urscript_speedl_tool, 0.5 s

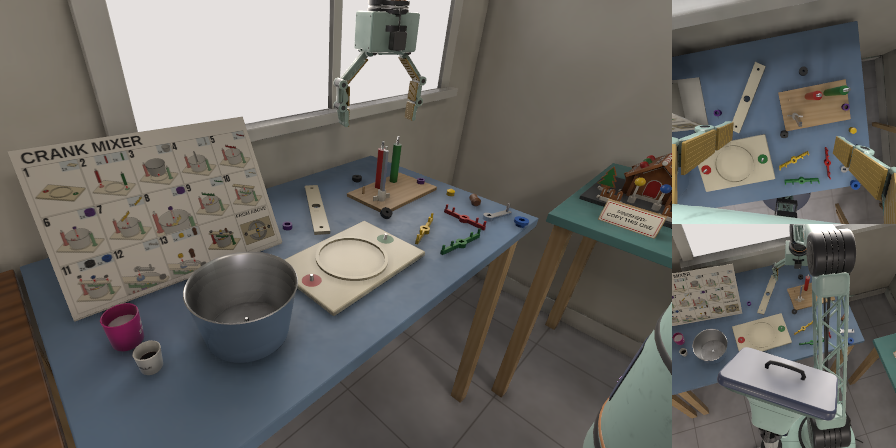R 112 248 926, 0 100 0, 91 0 41, 176. Base. Camera 488, 2 51 86, 100 -3 0

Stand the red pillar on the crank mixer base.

speedl(in_tool([0.032, 0.029, -0.010, 0.00, 0.00, -0.24]), a=5)
rq_move(58)
set_base([0.000, 0.000, 0.000])
